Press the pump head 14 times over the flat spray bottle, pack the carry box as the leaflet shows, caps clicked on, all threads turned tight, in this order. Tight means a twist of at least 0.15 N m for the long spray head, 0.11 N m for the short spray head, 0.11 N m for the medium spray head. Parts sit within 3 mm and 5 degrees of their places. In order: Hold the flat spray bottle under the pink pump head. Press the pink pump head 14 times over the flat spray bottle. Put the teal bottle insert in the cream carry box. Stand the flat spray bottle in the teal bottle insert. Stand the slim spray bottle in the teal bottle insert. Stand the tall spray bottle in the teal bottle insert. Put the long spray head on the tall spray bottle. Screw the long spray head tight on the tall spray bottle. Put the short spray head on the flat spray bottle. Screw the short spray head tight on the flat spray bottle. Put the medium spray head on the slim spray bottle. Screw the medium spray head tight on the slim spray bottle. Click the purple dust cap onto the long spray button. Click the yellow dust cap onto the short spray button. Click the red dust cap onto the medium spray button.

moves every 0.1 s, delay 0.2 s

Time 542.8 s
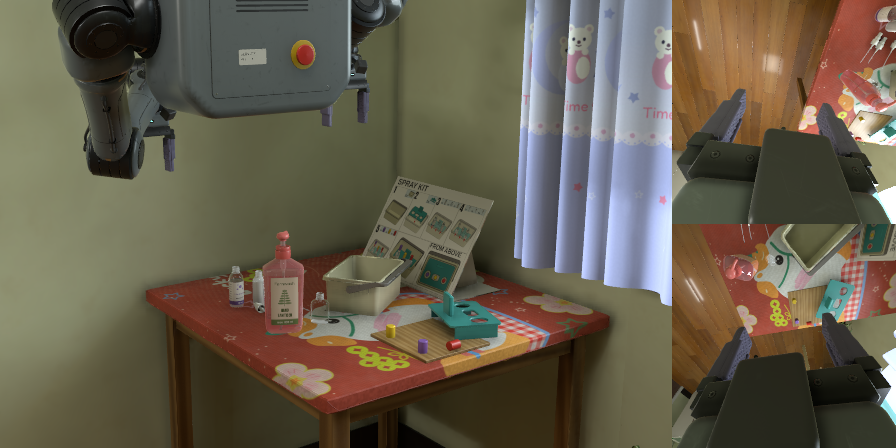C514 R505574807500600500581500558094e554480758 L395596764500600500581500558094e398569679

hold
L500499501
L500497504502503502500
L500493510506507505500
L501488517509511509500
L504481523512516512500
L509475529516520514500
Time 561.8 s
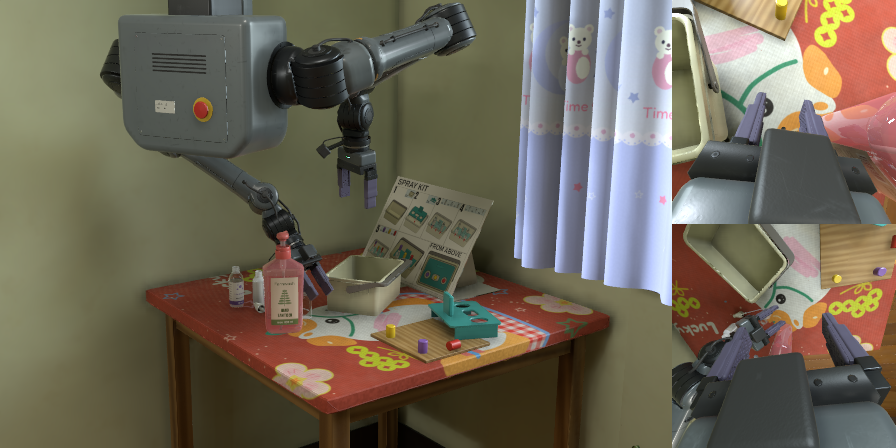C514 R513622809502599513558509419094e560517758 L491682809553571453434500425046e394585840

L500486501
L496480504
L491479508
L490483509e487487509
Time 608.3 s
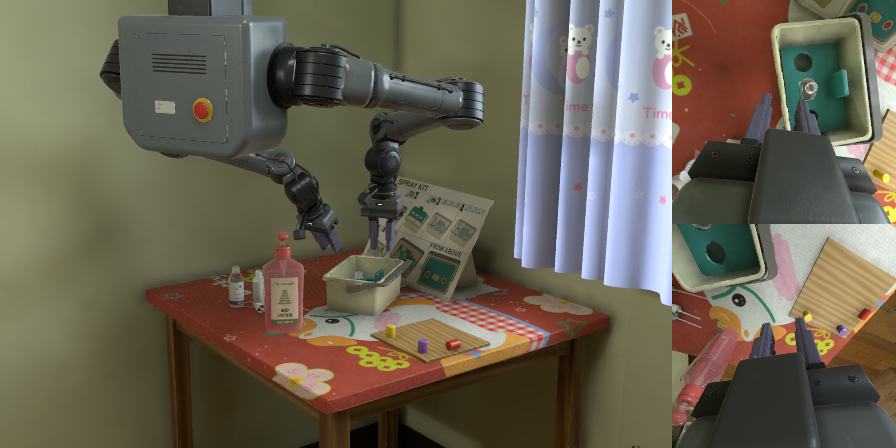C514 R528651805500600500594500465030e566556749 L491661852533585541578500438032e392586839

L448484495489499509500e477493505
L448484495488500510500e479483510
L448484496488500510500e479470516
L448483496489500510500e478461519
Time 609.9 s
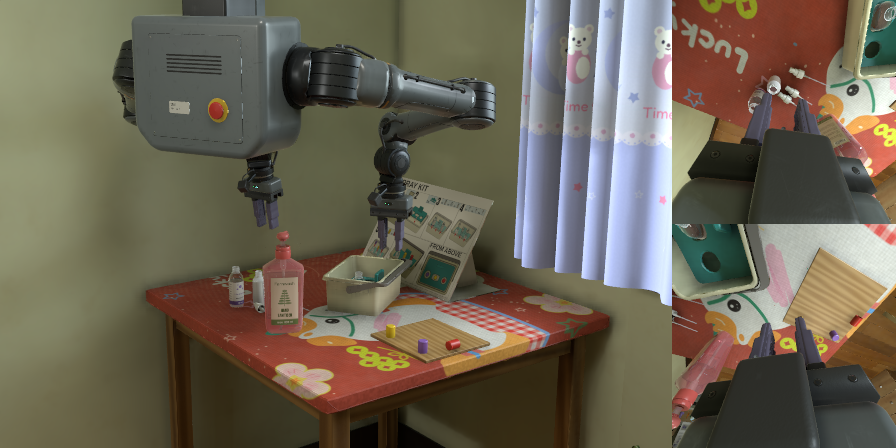C514 R536651807500600500594500467030e573556751 L456647849510599512580500440032e377568847

B534449519
B534447519
B534448519
B532452518
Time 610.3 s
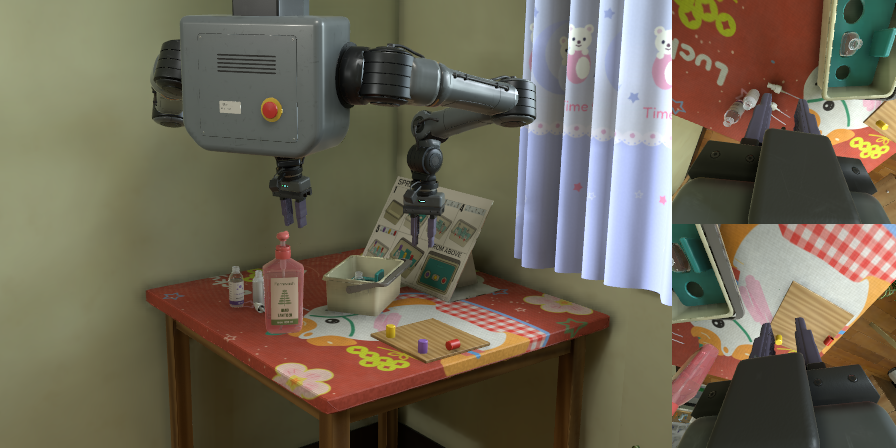C514 R560651816500600500596500473030e603556763 L478647852509599513584500445032e400568846

B528457516
R498500500 B524463514
B518472511
B512482507
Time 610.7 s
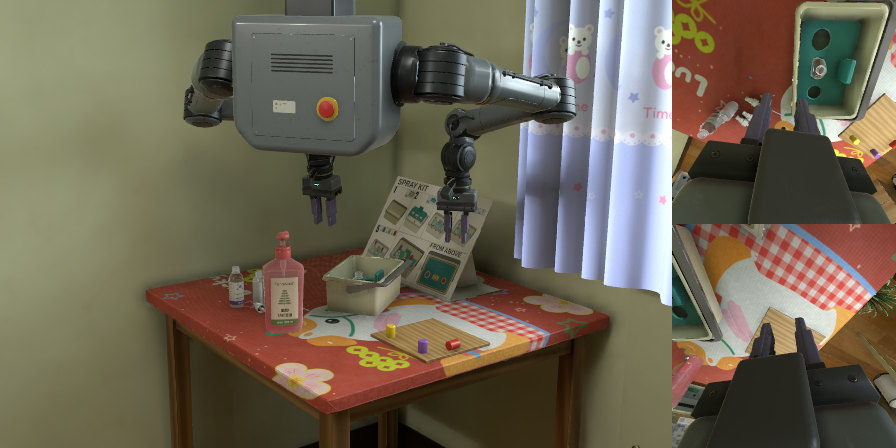C514 R579651824500600500597500478030e624556773 L496647856508599513586499450032e418568846

B505492503
hold
hold
hold
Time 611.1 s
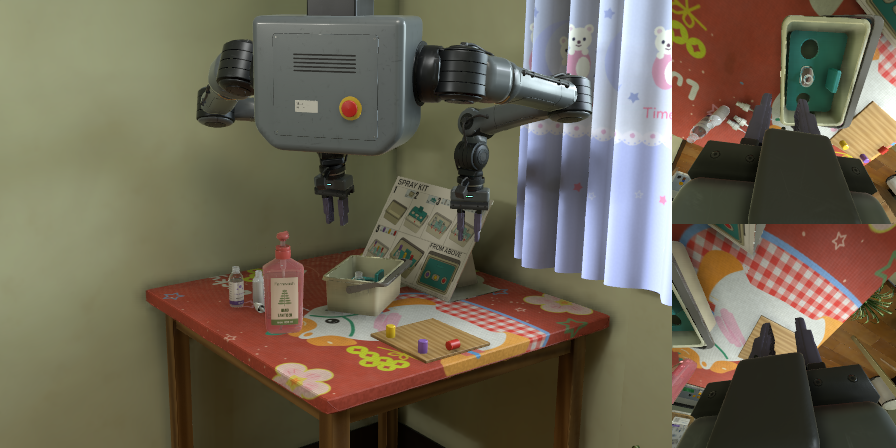C514 R584651826500600500598500479030e630556776 L500647857508599514587500451032e423568846

hold
hold
hold
L480508496499507502514e484488499
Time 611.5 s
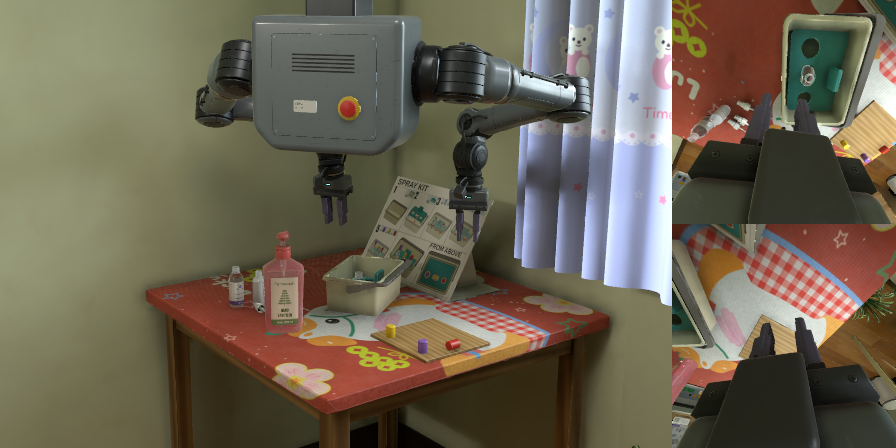C514 R583651826500600500598500479030e630556776 L499647857508599514587500451032e422568846

L460516492498513503500e469480495
L451518491497515504500e463486489
L452518490497516504500e464492485
L454518489497516503500
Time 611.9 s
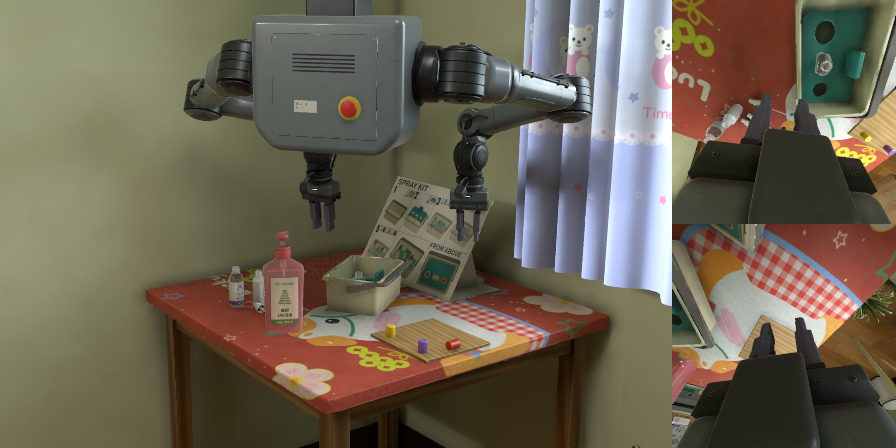C514 R583651826500600500598500479030e630556776 L485653854506599510578502438041e412563843

L453519490497516503500
L453518490497516503500
L455518491497515503500
L460516492497514502500
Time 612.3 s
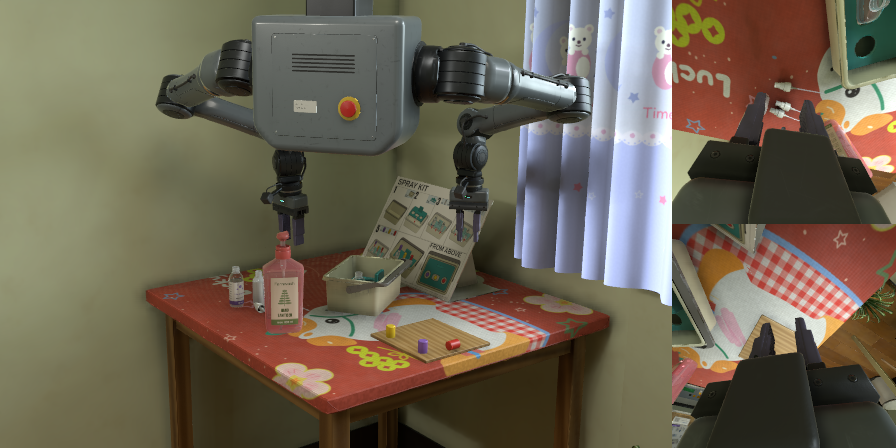C514 R583651826500600500598500479030e630556776 L465661850503600504560502420046e397561835

L465513493498512502500
L476509495499508501500
L486505497499505501500
L493503499
